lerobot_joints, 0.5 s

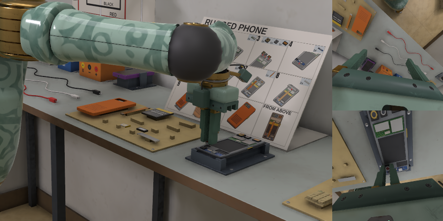R joints 100 73 -93 112 -125 102 8, 462 -376 49, 0 0 -100, -1 -100 0, 12. L joints 149 44 -111 97 164 -121 114, 485 241 307, 0 -1 -100, -40 92 -1, 110. Torso joints 222. Camera -376 -1072 429, 68 68 -29, 71 -70 4
{"right_j1.pos": 100.2, "right_j2.pos": 73.4, "right_j3.pos": -93.1, "right_j4.pos": 111.8, "right_j5.pos": -124.7, "right_j6.pos": 101.9, "right_j7.pos": 7.8, "right_grip.pos": 11, "left_j1.pos": 148.8, "left_j2.pos": 44.3, "left_j3.pos": -111.3, "left_j4.pos": 97.2, "left_j5.pos": 164.0, "left_j6.pos": -121.0, "left_j7.pos": 114.2, "left_grip.pos": 100, "t1.pos": 222.2}

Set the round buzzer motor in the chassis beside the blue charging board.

{"right_j1.pos": 99.1, "right_j2.pos": 73.2, "right_j3.pos": -93.3, "right_j4.pos": 111.7, "right_j5.pos": -125.0, "right_j6.pos": 100.6, "right_j7.pos": 8.6, "right_grip.pos": 8, "left_j1.pos": 148.8, "left_j2.pos": 44.3, "left_j3.pos": -111.3, "left_j4.pos": 97.2, "left_j5.pos": 164.0, "left_j6.pos": -121.0, "left_j7.pos": 114.2, "left_grip.pos": 100, "t1.pos": 222.2}
